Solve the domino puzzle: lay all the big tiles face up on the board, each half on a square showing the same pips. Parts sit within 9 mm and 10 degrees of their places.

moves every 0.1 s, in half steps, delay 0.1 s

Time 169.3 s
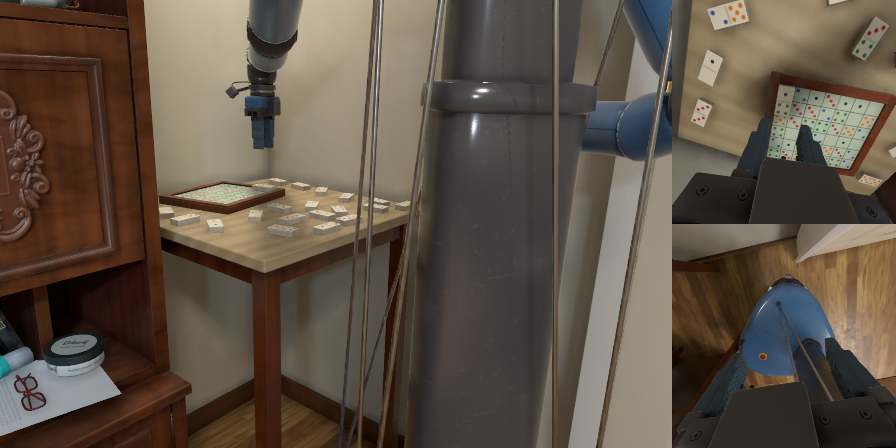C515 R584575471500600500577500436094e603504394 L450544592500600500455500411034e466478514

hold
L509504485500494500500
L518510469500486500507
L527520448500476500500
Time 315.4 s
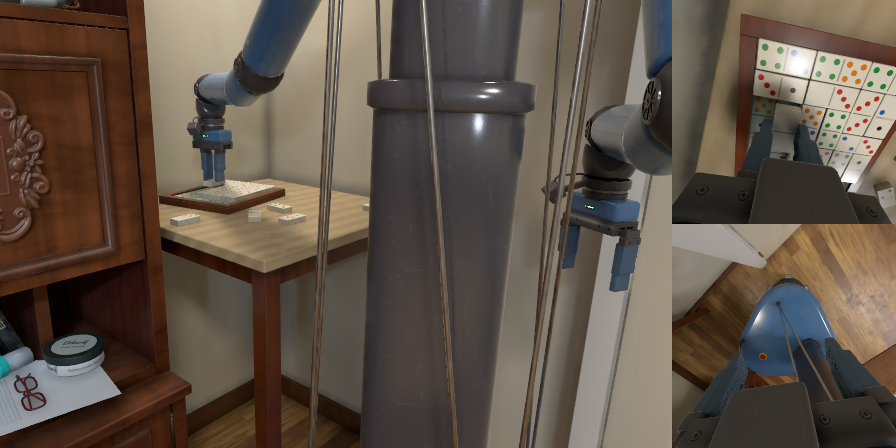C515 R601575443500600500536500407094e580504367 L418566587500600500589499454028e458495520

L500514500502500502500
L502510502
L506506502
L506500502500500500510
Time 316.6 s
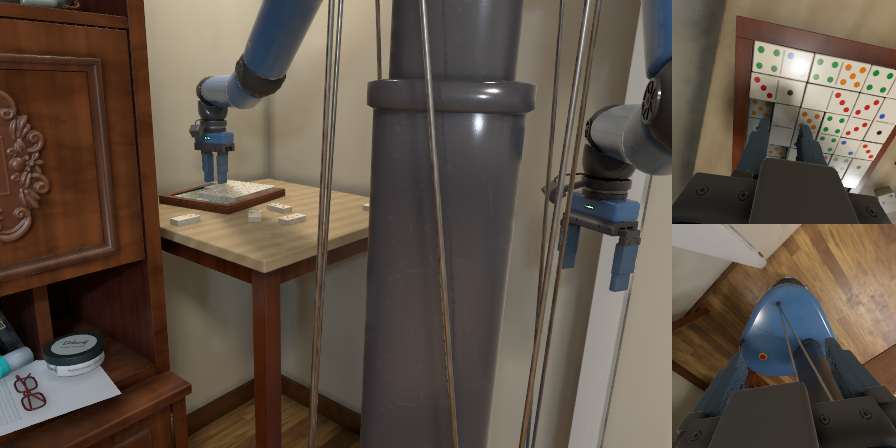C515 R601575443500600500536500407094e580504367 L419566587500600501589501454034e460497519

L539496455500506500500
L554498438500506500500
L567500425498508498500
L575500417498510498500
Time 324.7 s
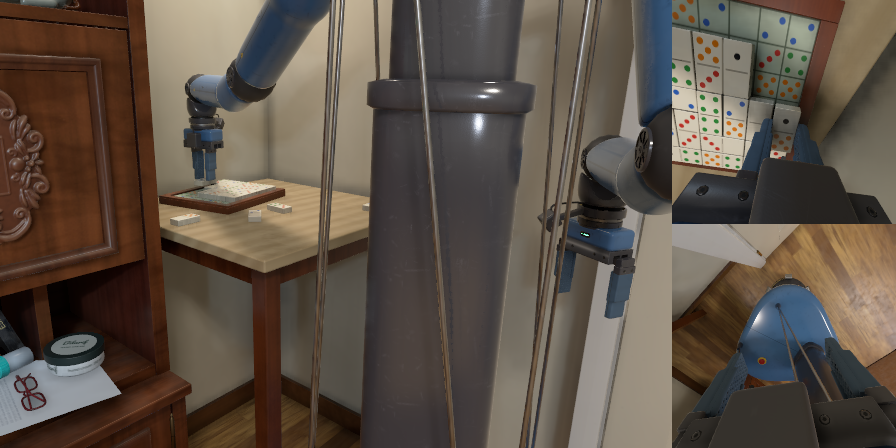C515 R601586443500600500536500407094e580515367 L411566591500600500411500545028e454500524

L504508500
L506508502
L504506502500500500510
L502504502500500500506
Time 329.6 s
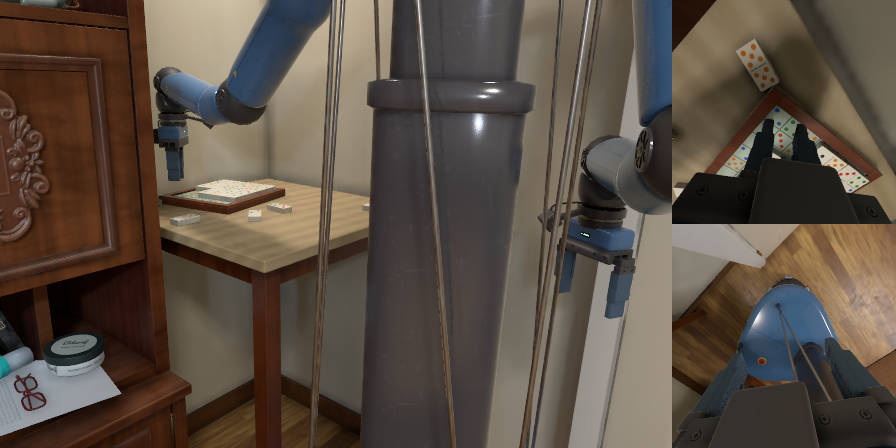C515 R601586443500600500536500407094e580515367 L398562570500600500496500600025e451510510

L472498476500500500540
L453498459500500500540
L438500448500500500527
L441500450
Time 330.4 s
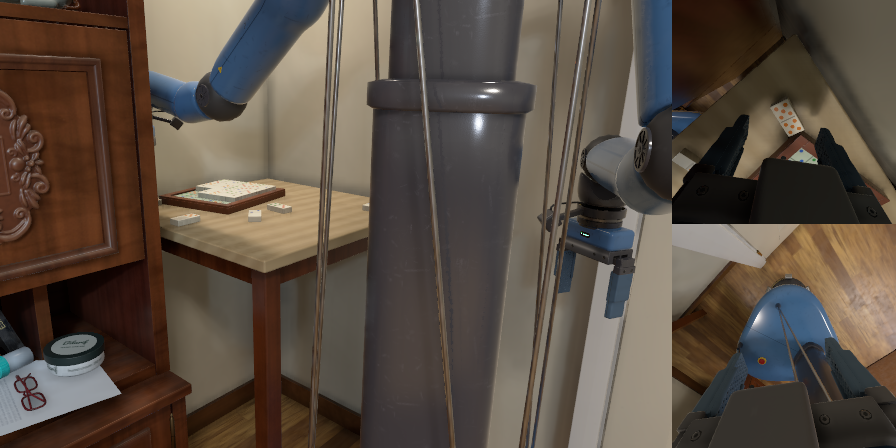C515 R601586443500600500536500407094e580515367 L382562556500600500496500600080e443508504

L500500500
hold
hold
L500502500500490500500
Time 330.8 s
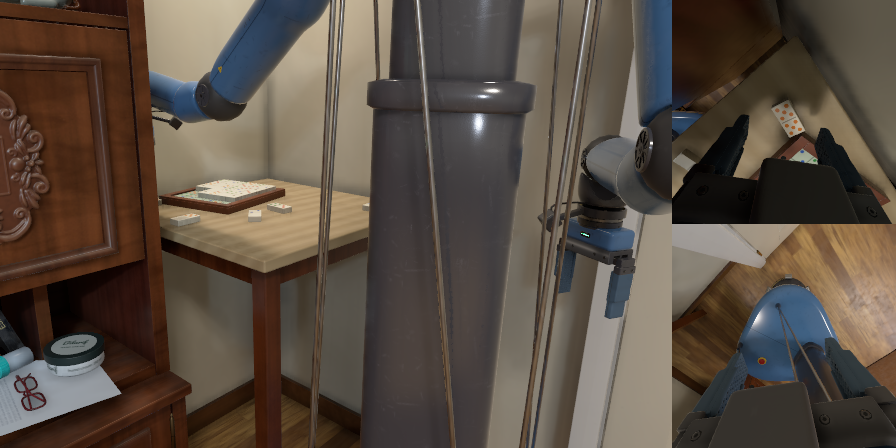C515 R601586443500600500536500407094e580515367 L382562556500600500496500600080e443508504

L502506502500478500461
L504512506500464500500
L506518506500452500500
L507524508500444500500
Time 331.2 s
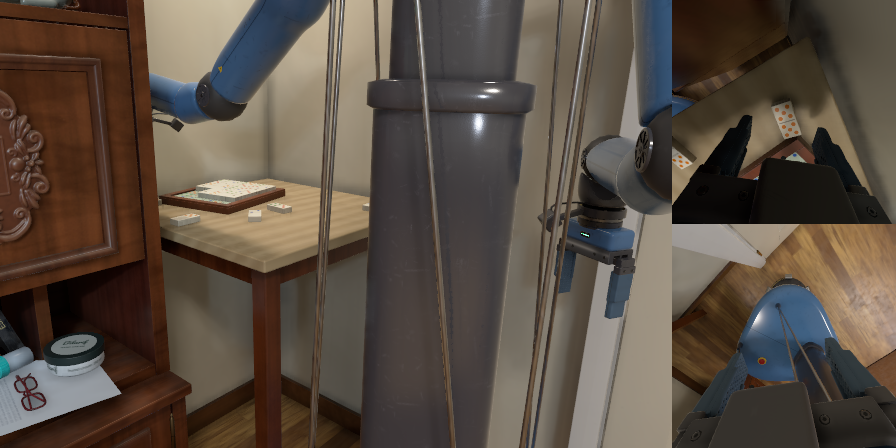C515 R601586443500600500536500407094e580515367 L382564556500600500475500597066e443508504

L507530508500440500500
L504528506500450500500
L502522504500464500500
L502514504502478500500
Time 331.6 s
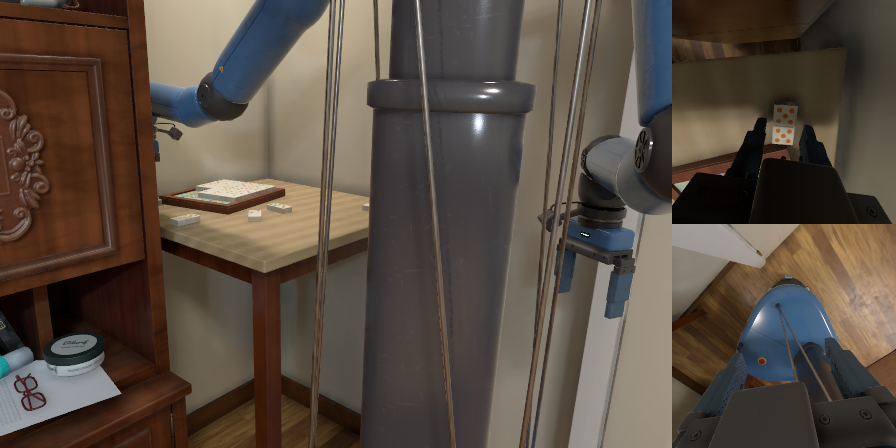C515 R601586443500600500536500407094e580515367 L383570558500600500439501580041e443508505

L502506502
L500502500500498502500
hold
L500500498500500500500
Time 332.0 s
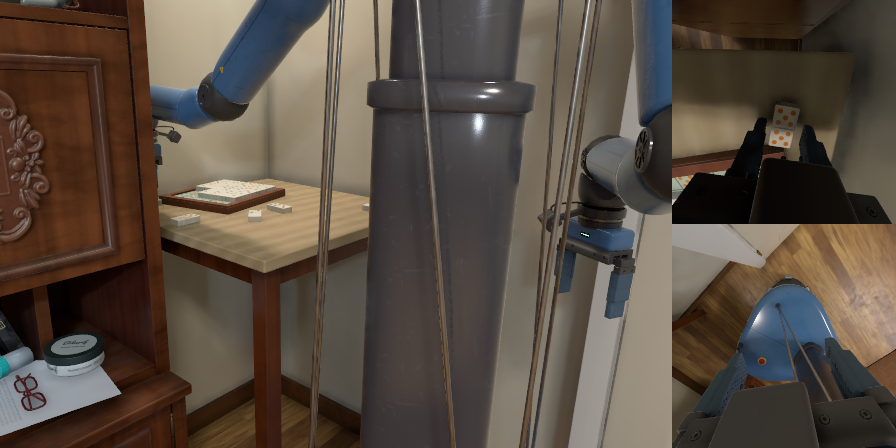C515 R601586443500600500536500407094e580515367 L383572558500600500434500575041e444508505

hold
L500500500
hold
L500502500
L502508500
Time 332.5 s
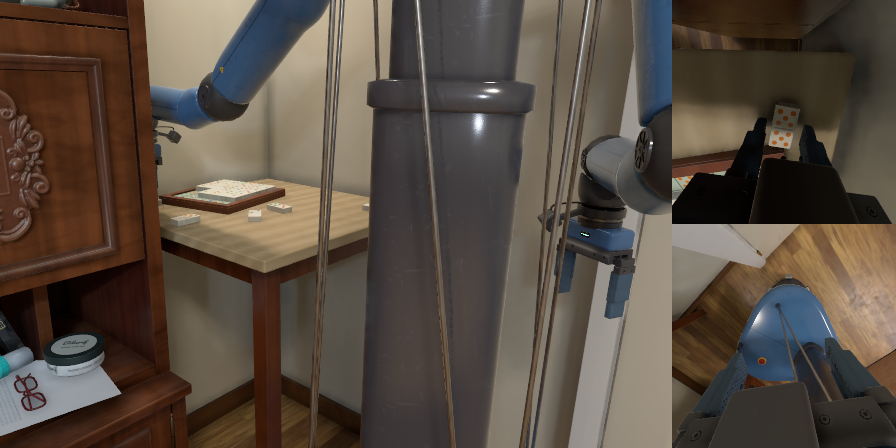C515 R601586443500600500536500407094e580515367 L383572558500600500434500575041e444508505

L502512500500500500495
L500510500
L498504500500500500483
hold
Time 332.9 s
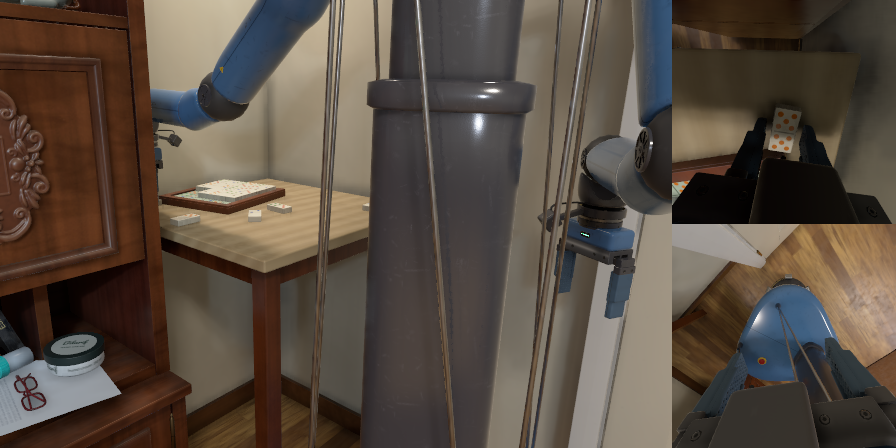C515 R601586443500600500536500407094e580515367 L384574558500600500434500575039e444508505

hold
hold
L500490500
L502478500500500500494
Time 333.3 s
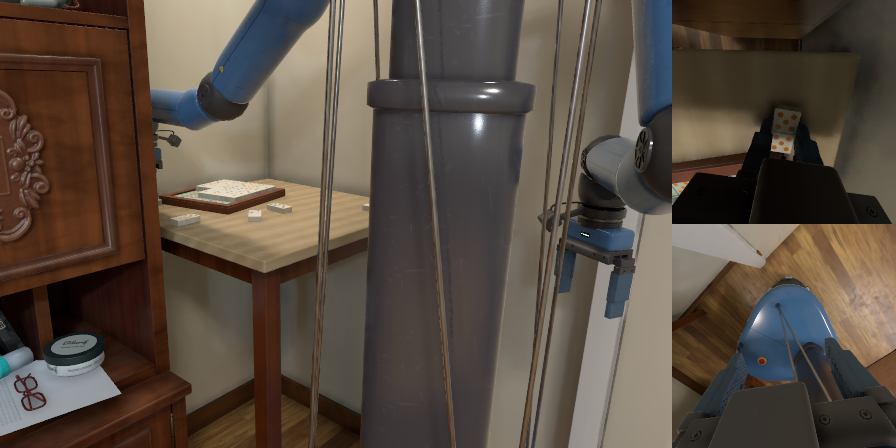C515 R601586443500600500536500407094e580515367 L383574558500600500434500575028e443508505

L506464504500506500500
L515454511500518500500
L530456524500536498500
L542468533500554500500
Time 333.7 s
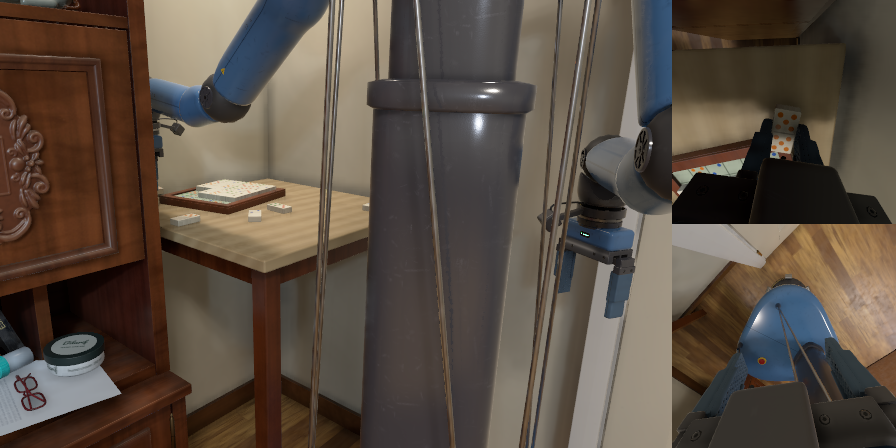C515 R601586443500600500536500407094e580515367 L385566560500600500442500581028e445509505

L553480543500570500500
L559492550500580500500
L562500554500584500500
L561504550500582500500
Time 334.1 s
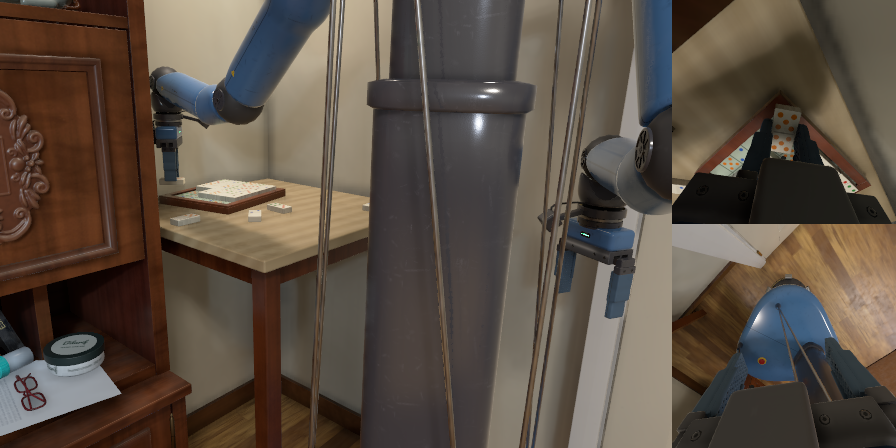C515 R601586443500600500536500407094e580515367 L398562570500600500493500600028e450510509

L555506542500572500500
L542508533500556500500
L528508522500536498500
L513504511500516498500
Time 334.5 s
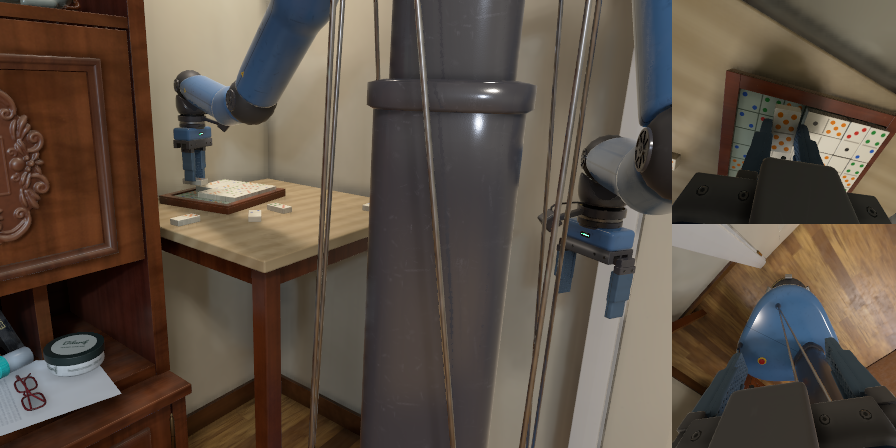C515 R601586443500600500536500407094e580515367 L408564578500600500541500591028e455510513

L502502504500506500500
hold
hold
hold
L500504500
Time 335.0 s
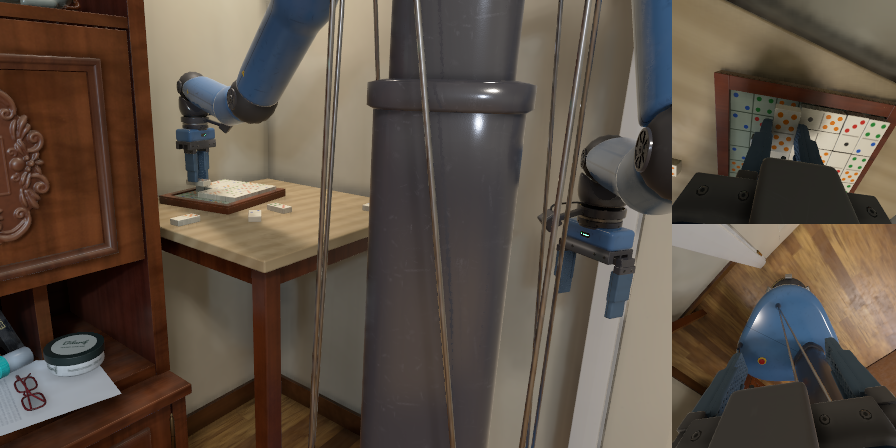C515 R601586443500600500536500407094e580515367 L409564579500600500546500589028e456510514

L500510500
L500514500
L500514500
L502512500
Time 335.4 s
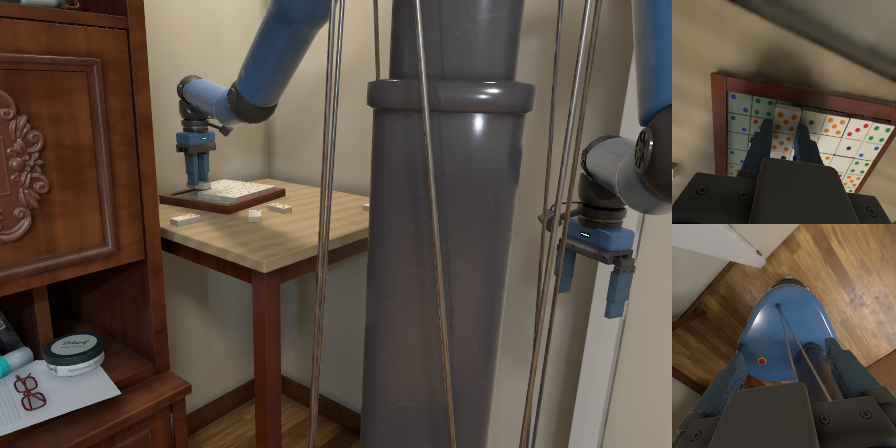C515 R601586443500600500536500407094e580515367 L409567579500600500546500589028e456510514

L506508500
L506506500
L504504502500500500510
L502502502500500500506
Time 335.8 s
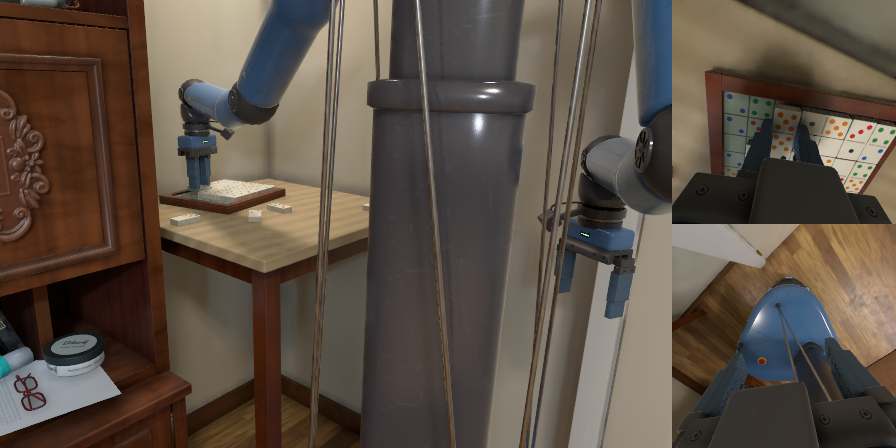C515 R601586443500600500536500407094e580515367 L410569579500600500546500589028e456511514

hold
hold
hold
hold
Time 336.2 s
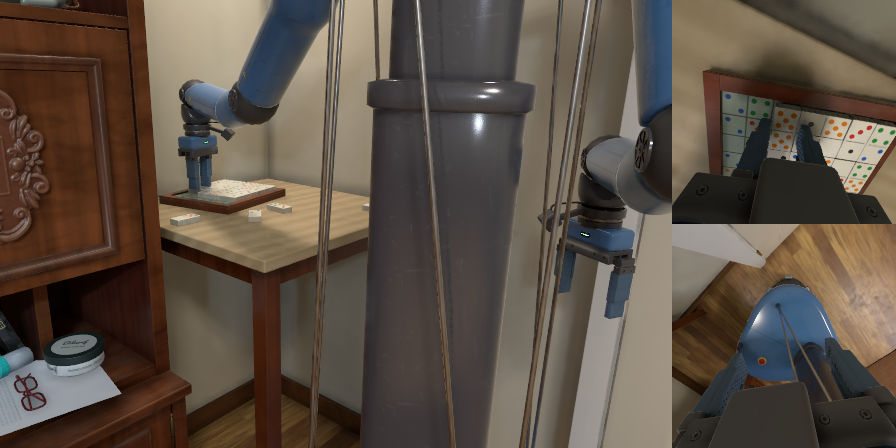C515 R601586443500600500536500407094e580515367 L410569580500600500546500589034e456510514

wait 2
R500494500 L500496500
R500482500e500482500 L500482500e500484500
R500466500e500466500 L500464500e500466500
R500456500e500458500 L500454500e500458500
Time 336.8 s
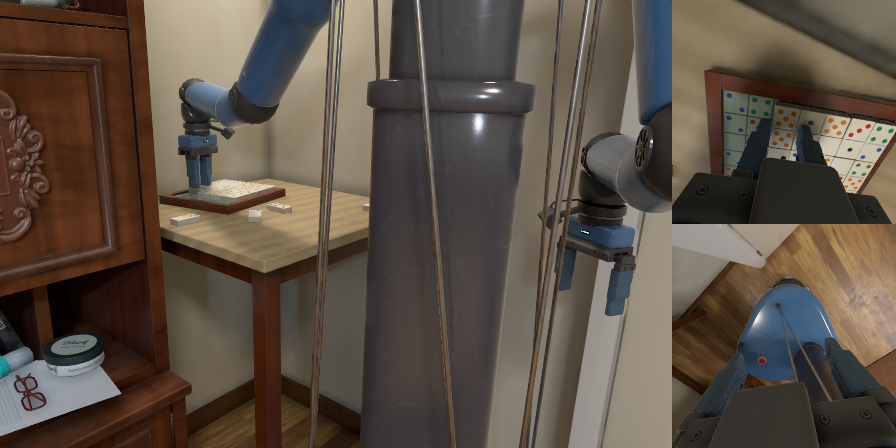C515 R601584443500600500536500407094e580514367 L410567580500600500546500589034e457509514

R500452500e500458500 L500452498e500460498
R500456500e500458500 L500454498e500460498
R500464500e500458500 L500464500e500460500
R500478500e500466502 L500478500e500466500
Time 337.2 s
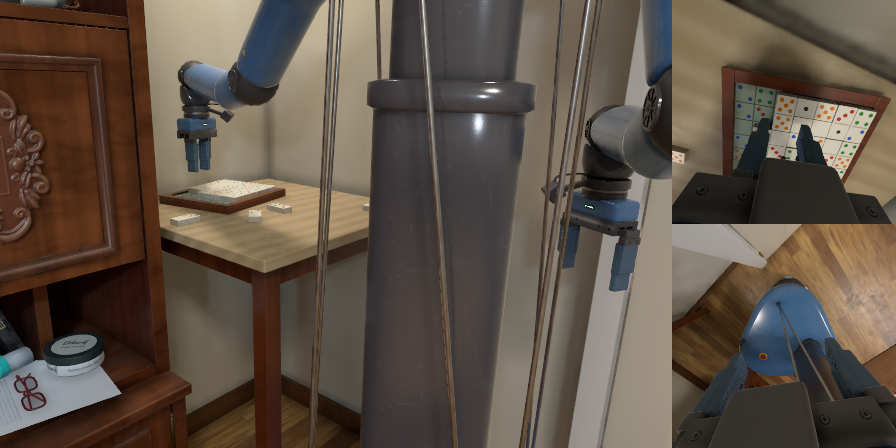C515 R601574443500600500536500407094e580505367 L410557579500600500546500589034e457500514

hold
hold
hold
hold
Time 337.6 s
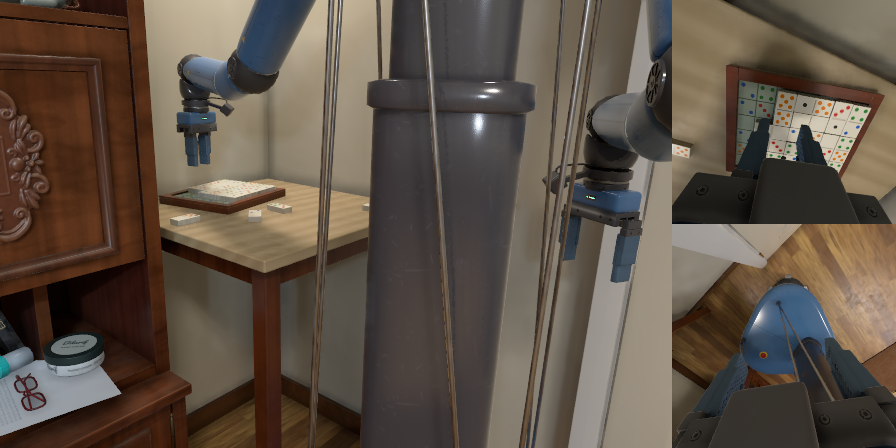C515 R601571443500600500536500407094e580500367 L410554579500600500546500589034e457496514

hold
L516504493500502500500
L535510482500504500507
L558516470500508500500
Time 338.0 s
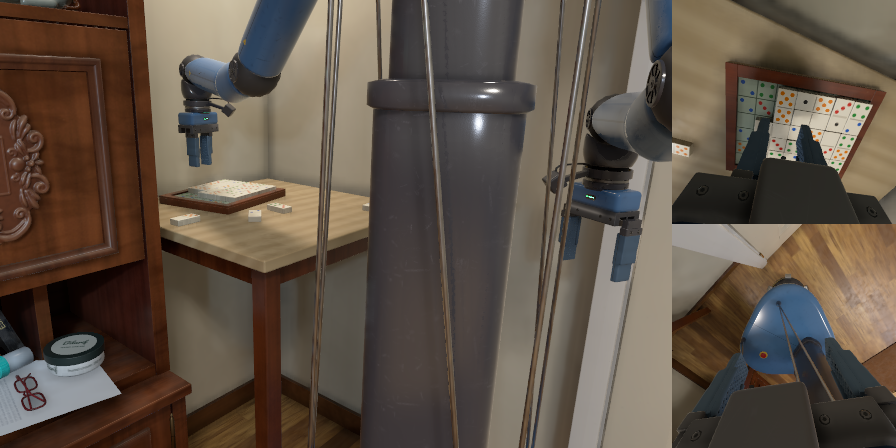C515 R601571443500600500536500407094e580500367 L413555578500600500547500588034e457497513

L578520461500510500500
L593524452500512500500
L603526447500514500500
L609526445500516500500
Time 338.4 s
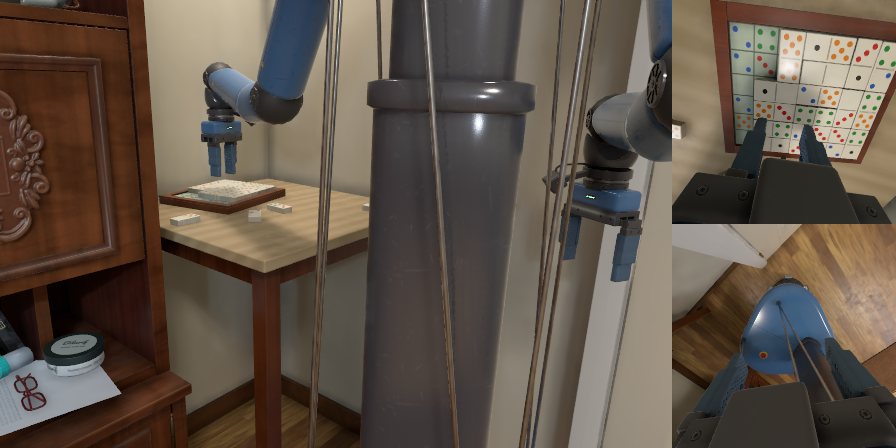C515 R601571443500600500536500407094e581500367 L431559569500600500554500584041e469509503

L609524445500514500500
L605524445498514498500
L597524449498514498500
L580524461500512498500
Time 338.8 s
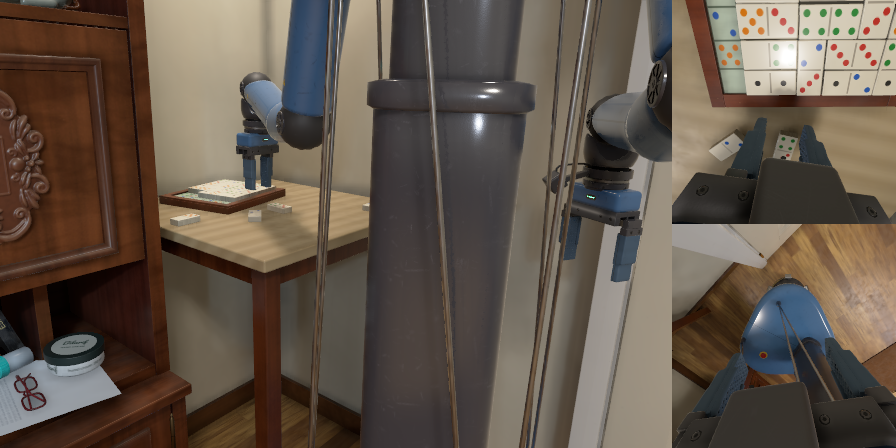C515 R601571443500600500536500407094e581500367 L454565557500600500563500578041e483519486

L556524472500508498500
L531522484
L512520493
L504514500500500500500
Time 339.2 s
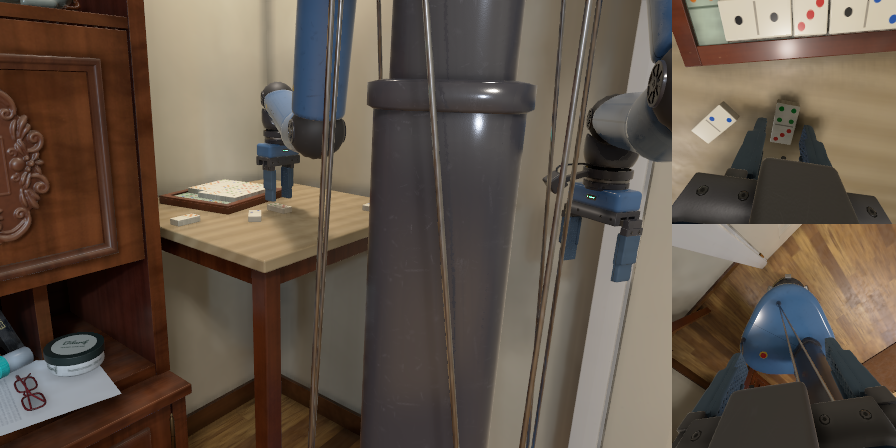C515 R601571443500600500536500407094e581500367 L465570551500600500567500574041e489522476

L500508500
hold
hold
hold
L500506500
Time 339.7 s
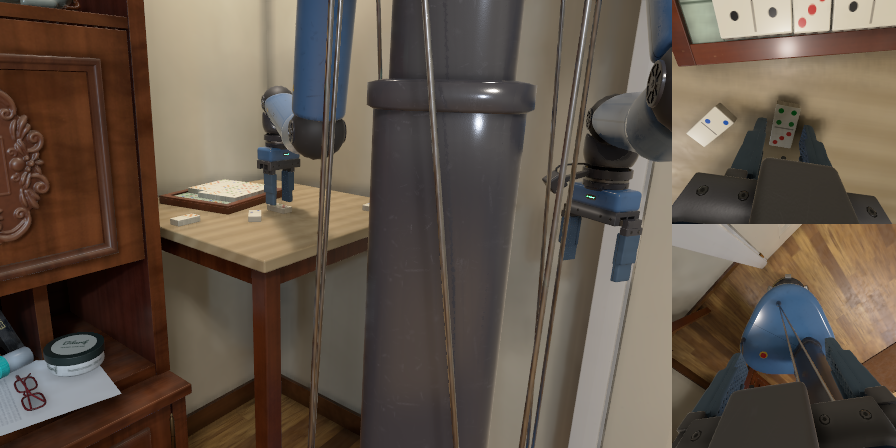C515 R601571443500600500536500407094e580500367 L465572551500600500567500574041e490522476

L500512500500500500495
L500512500
L500506500500500500483
L500502500
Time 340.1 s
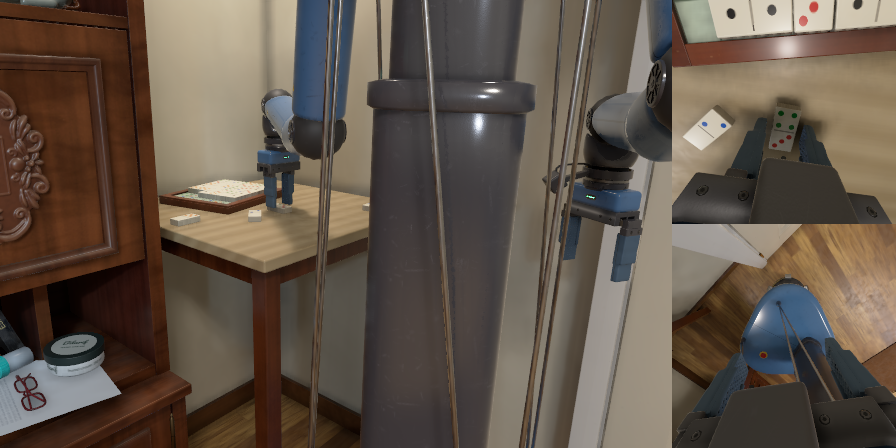C515 R601571443500600500536500407094e580500367 L465573551500600500567500574041e490522476

hold
hold
L500498500
L500486500500500500494
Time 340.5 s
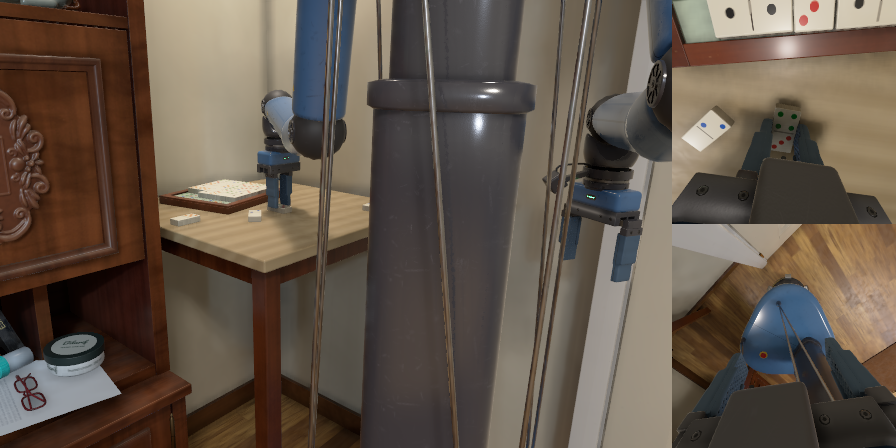C515 R601571443500600500536500407094e580500367 L465574551500600500567500574028e490522476

L498470500
L484458507500498500500
L465454512500496500500
L441462522500494500500
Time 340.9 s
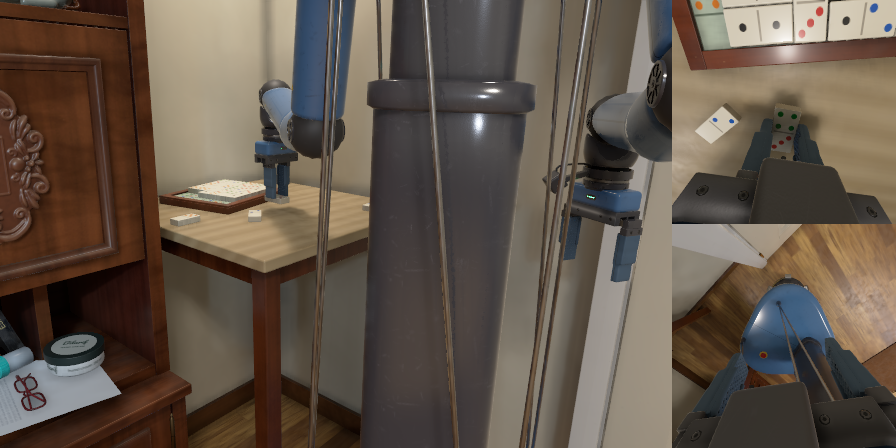C515 R601571443500600500536500407094e580500367 L462567552500600500566500575028e489522477

L418474530500490500500
L398486537500486500500
L387496542500486500500
L383500542500486502500
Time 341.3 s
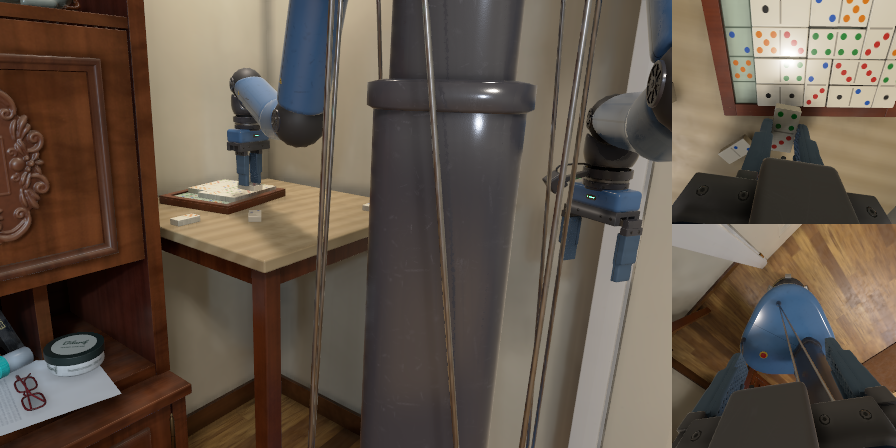C515 R601571443500600500536500407094e580500367 L443562559501600500559499580028e481518488

L383500542500484502500
L388500540500484502500
L394502537500486502500
L414508532502490502500
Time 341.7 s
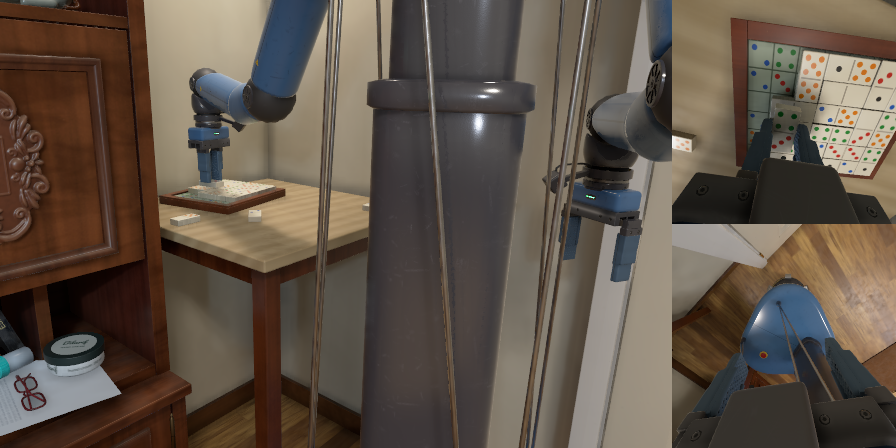C515 R601571443500600500536500407094e580500367 L418562568501600499550500587028e466508502

L439508522502494502500
L467506512500496502500
L486502505
L498502502
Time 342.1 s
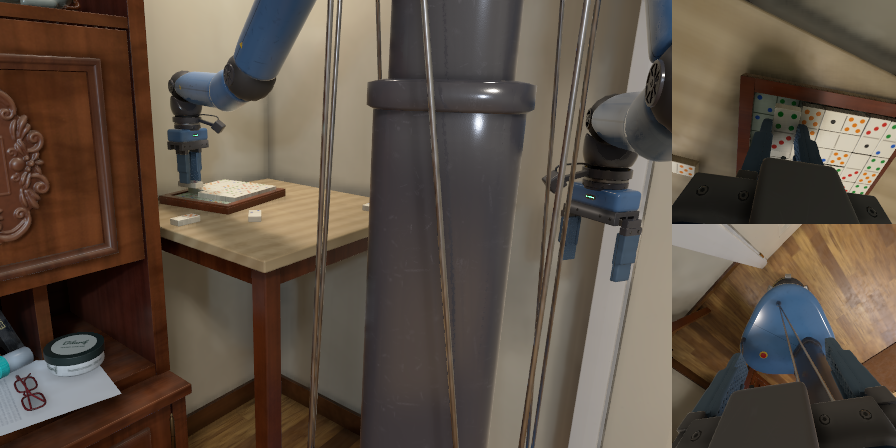C515 R601571443500600500536500407094e580500367 L406564572500600500546500589028e456499510

hold
hold
hold
L502504500
L502508500
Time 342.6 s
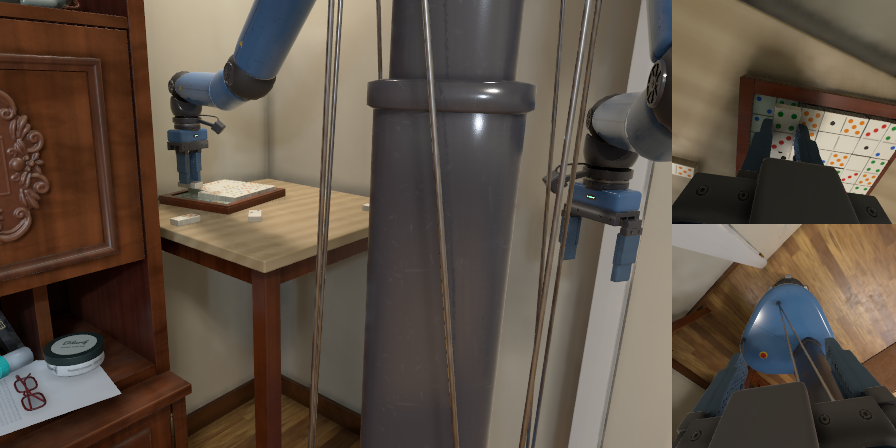C515 R601571443500600500536500407094e580500367 L406564573500600500546500589028e455498510

L500512500
L500514500
L502512500
L504508500
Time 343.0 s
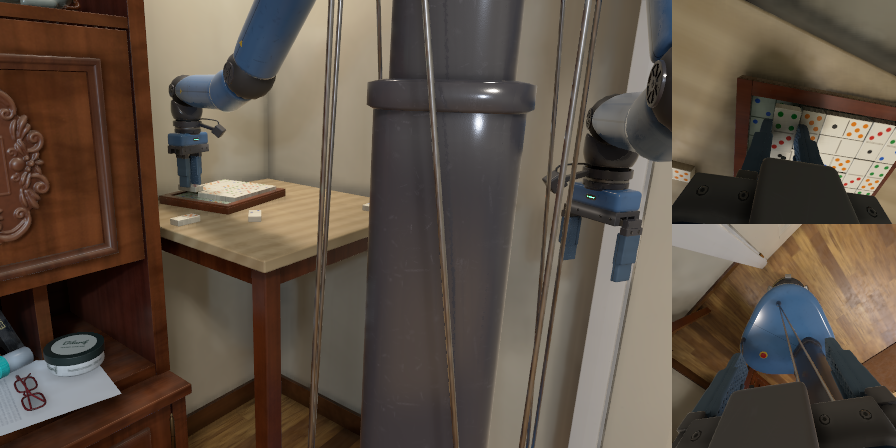C515 R601571443500600500536500407094e580500367 L406567573500600500546500589028e455498510

L504506502
L504506502500500500510
L502502502500500500506
hold
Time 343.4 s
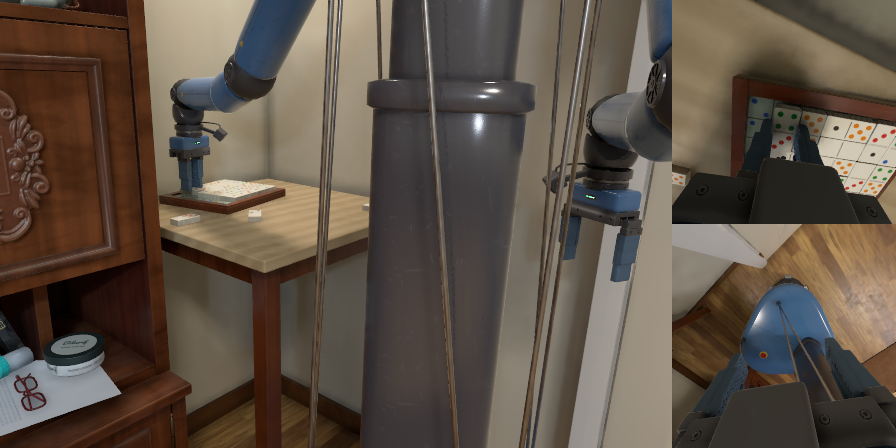C515 R601571443500600500536500407094e580500367 L407569573500600500546500589028e456498511

L500500500
hold
hold
L500498500
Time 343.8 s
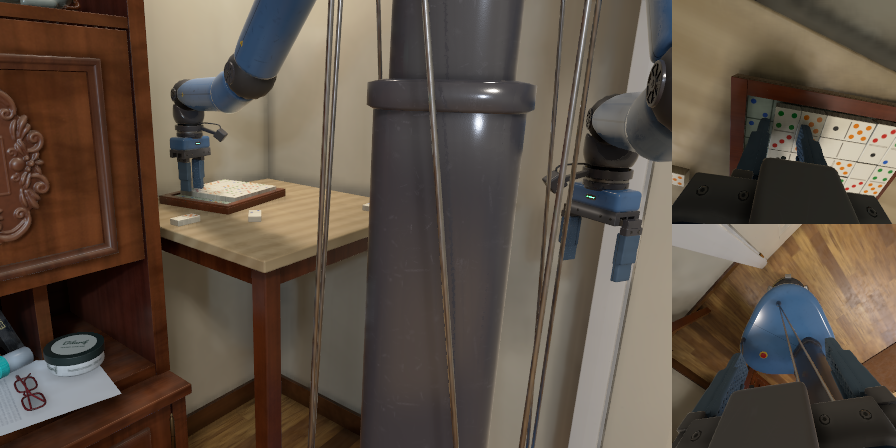C515 R601571443500600500536500407094e580500367 L407569573500600500546500589034e456498511

L500490500
L502482496
L503484484
L506490468500502500537
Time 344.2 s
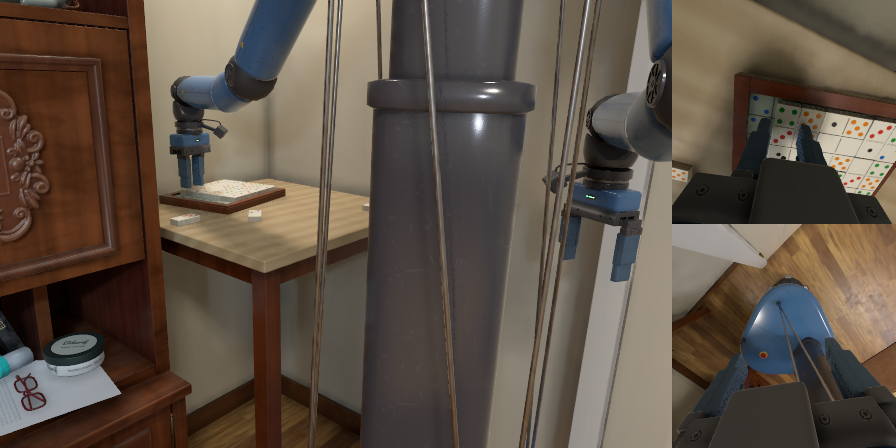C515 R601571443500600500536500407094e580500367 L407567572500600500546500589034e456499510

L510494445500504500500
L515498427500506500500
L518500409500508498500
L519500398500510498500
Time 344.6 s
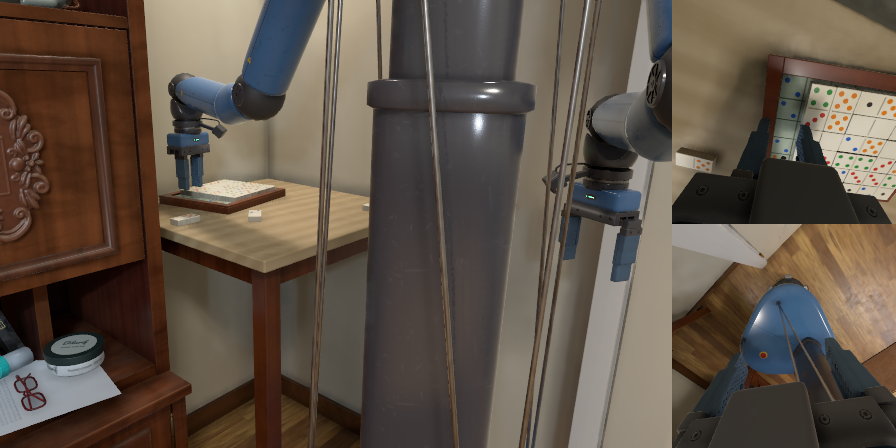C515 R601571443500600500536500407094e581500367 L410565559500600500549500587036e461507500

L521500394500510500500
L521500394500510500500
L519504398498510500500
L518508405498508500500
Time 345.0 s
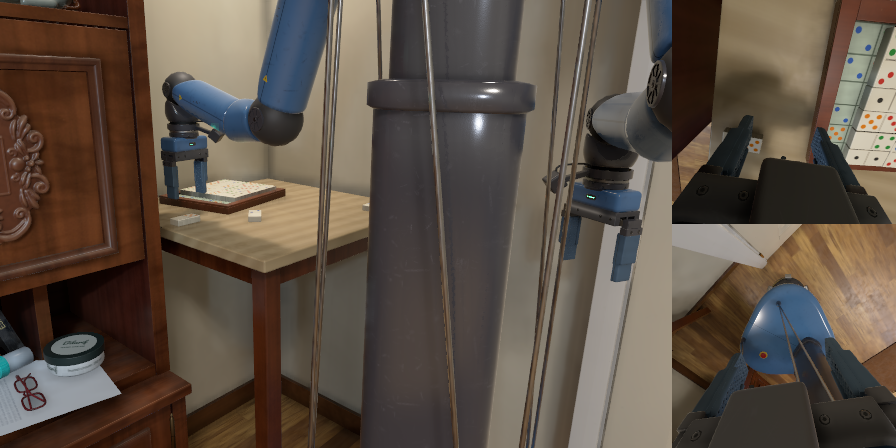C515 R601571443500600500536500407094e581500367 L414565536500600501555499583071e471517483

L515514423498506500500
L512520445498504500500
L506522470500502500500
L501520488
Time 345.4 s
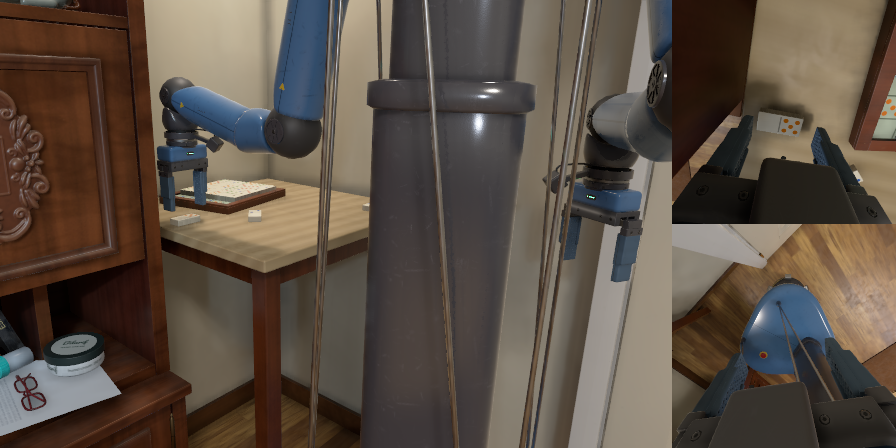C515 R601571443500600500536500407094e581500367 L417569521500600500559500581071e480521473

L500514496
L500508500
hold
hold
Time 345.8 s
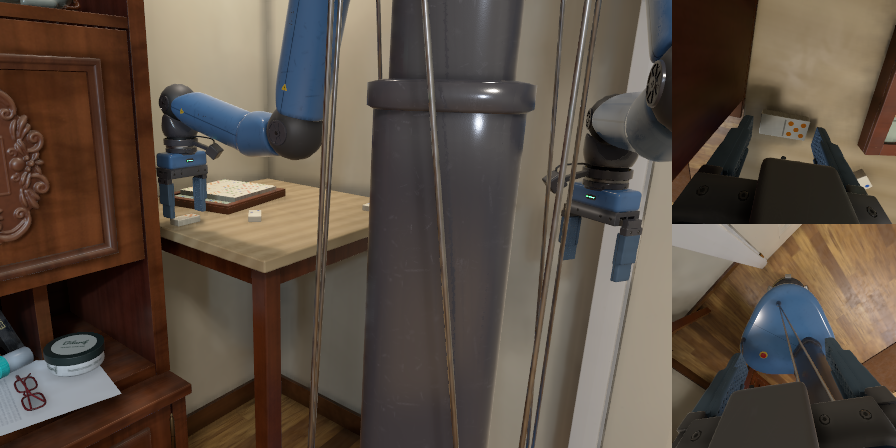C515 R601571443500600500536500407094e580500367 L417572520500600500559500581071e481522471

hold
L500506500
L500512500500502500495
L500510500
L500506500500500500483
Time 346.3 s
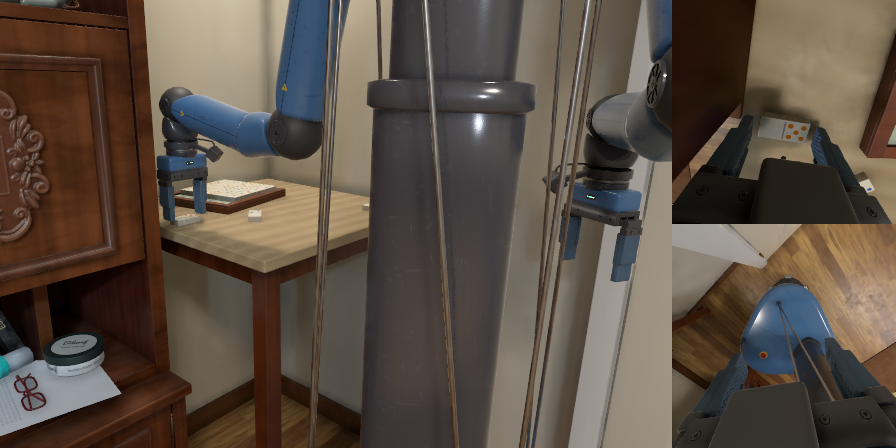C515 R601571443500600500536500407094e580500367 L417573520500600500560500580071e481522471

hold
hold
hold
L500500500500500500494
L500488500
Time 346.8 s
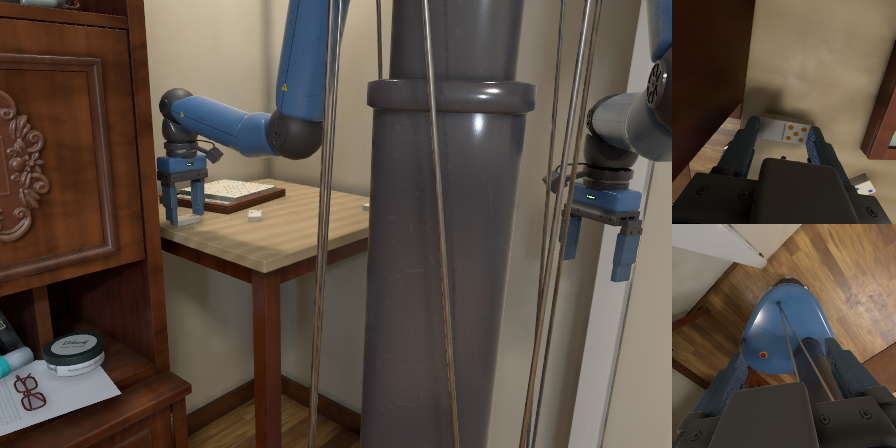C515 R601571443500600500536500407094e580500367 L417574520500600500559500580058e481522471

L500472502500498500500
L505458510500486498500
L507452520500470498500
L512460533498450500500
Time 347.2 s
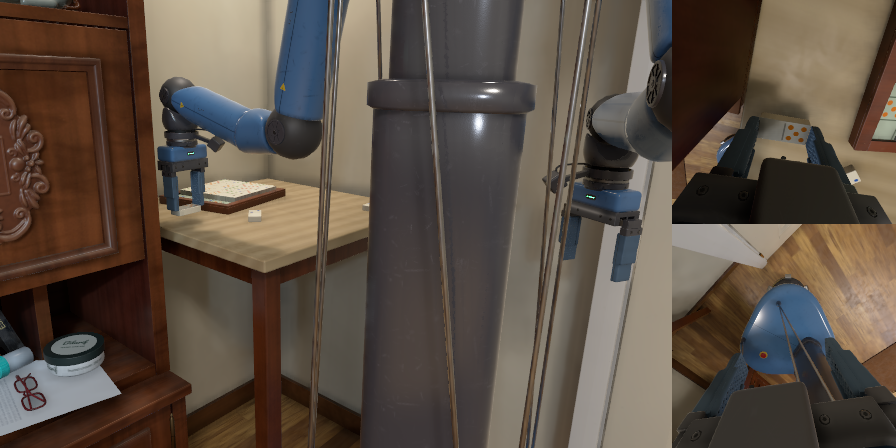C515 R601571443500600500536500407094e580500367 L418567521500600500553499585058e480521472

L515474545498432500500
L520488555500416500500
L522496563502406500500
L522498565502400500500
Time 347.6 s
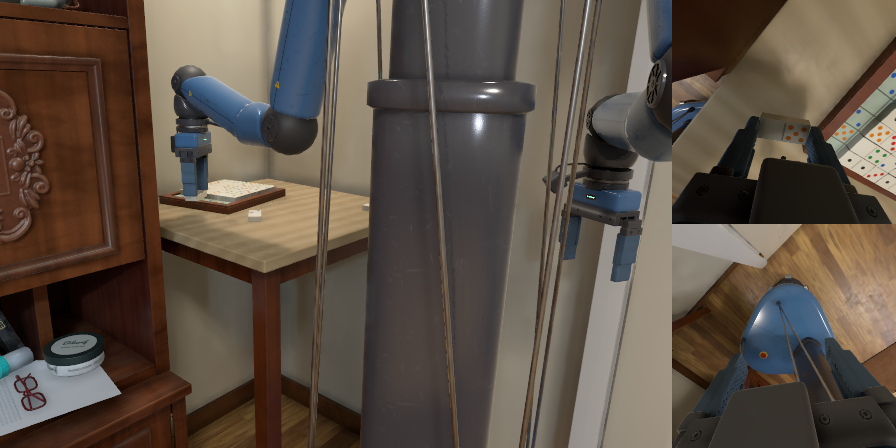C515 R601571443500600500536500407094e580500367 L422562532500600500500500600058e478520477

L524500563500400500500
L522502563500404500500
L520504559502410500500
L517508547502426500500
